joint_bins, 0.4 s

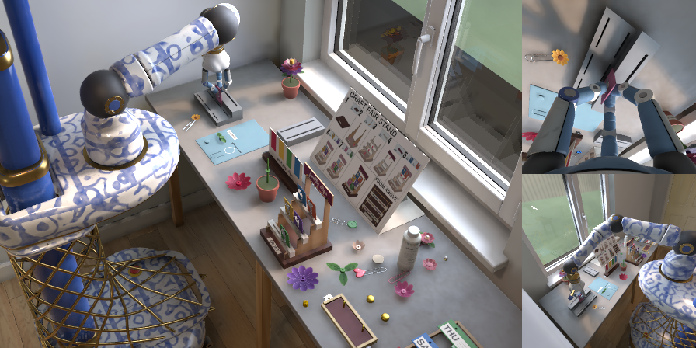R joints -5 77 56 81 108 -60 -102, 500 332 80, 5 0 -100, 100 0 5, 2, tips 0 -12 146, 6 5 145, -6 5 145. Torso joints 501. Base. Camera -213 -1244 1320, 35 64 -69, 88 -48 0

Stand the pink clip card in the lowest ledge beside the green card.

128 127 128 128 128 127 128 0 128 128 128 128 128 128 128 128 128 128 128 128 128
